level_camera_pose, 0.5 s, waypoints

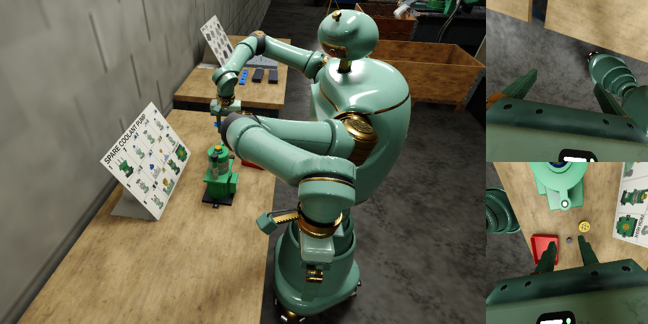R -57 621 977, 0 100 0, -100 0 6, 42. L 126 493 308, 0 100 0, 10 0 99, 110. Base. Camera 853, 1 63 78, 100 -2 0
R486655494500600500400500506042 L531623327500600500510500599110 B500500500

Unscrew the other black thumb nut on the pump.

R480645464499600500419500559042
